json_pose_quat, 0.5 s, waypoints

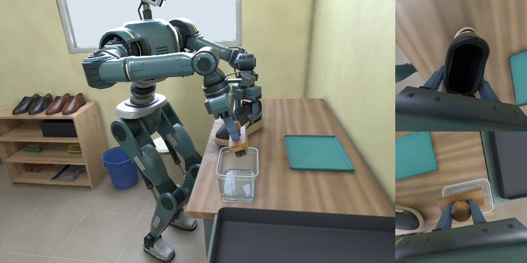R 577 -385 178, 30 13 -94, 33 -94 -2, 37. L 477 -23 80, 1 1 -100, 95 -30 1, 70. Base. Camera 853 -1054 517, -46 78 -42, 87 48 -7
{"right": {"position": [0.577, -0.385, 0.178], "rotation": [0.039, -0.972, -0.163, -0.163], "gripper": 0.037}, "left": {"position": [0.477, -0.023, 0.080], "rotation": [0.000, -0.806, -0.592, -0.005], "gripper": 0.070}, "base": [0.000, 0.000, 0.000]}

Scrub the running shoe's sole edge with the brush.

{"right": {"position": [0.541, -0.309, 0.194], "rotation": [0.127, -0.922, -0.302, -0.206], "gripper": 0.000}, "left": {"position": [0.472, 0.016, 0.081], "rotation": [0.002, -0.904, -0.428, -0.004], "gripper": 0.061}}
